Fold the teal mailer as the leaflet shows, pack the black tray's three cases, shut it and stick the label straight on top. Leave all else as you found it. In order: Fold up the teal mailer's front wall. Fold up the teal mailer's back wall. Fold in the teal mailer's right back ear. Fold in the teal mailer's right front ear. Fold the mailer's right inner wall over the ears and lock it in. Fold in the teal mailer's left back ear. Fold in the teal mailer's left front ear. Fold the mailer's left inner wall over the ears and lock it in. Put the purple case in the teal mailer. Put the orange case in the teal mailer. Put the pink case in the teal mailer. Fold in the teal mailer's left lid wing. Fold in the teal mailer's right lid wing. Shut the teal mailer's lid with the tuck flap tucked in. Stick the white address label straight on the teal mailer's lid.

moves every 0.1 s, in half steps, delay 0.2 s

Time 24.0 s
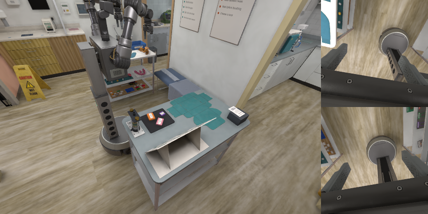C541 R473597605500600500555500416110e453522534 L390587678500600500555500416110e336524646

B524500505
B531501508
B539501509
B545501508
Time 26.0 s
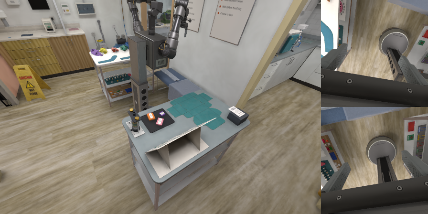C541 R568597669500600500556500417110e551522600 L485587741500600500556500417110e432524710

B543500498
B536500499
B528500501
B521500500
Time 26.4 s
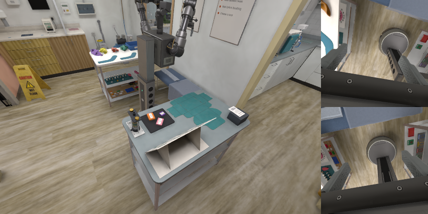C541 R583597679500600500555500417110e564522608 L500587751500600500555500417110e445524718

B513500500
hold
B501500498
B501500492
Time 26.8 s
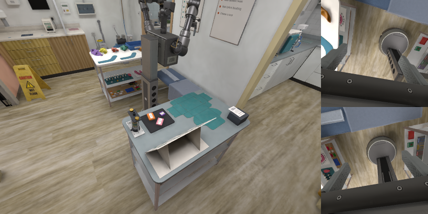C541 R591597684500600500555500417110e572522613 L508587756500600500555500417110e453524723

B503500484
B504500476
L508502502 B506500469
L506500500 B507500462
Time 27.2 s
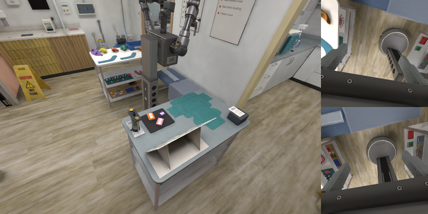C541 R593597681500600500553500415110e572522610 L512587756501600500553500415110e458524726

R502500496 B508500455
B509500449
L502500498 B510500444
B512500438
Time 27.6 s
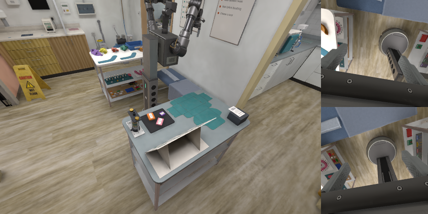C541 R603597672500600500542500409110e574522603 L532587755500600500543500410110e475524732

B512500434
B513500428
L502498496 B513499424
B515499420
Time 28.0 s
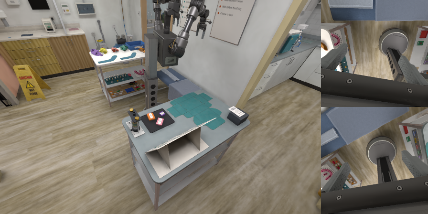C541 R614597657500600500528500404110e575522595 L557587750500600500528500404110e495524736

R500498496 B515499417
B515499415
R500500498 B516499411
B517499410
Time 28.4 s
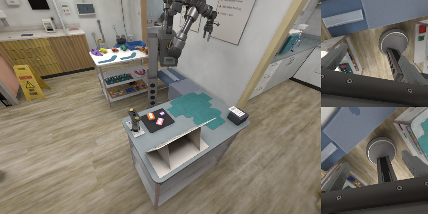C541 R627597630500600500503500400110e572522578 L594587734500600500503500400110e535524735

B517499409
B516499409
B516499408
B516499410
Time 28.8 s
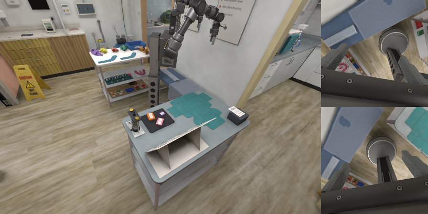C541 R632597604500600500481500402110e568522567 L623587713500600500481500402110e561524729

B516499411
B516499414
B515499417
B514499420
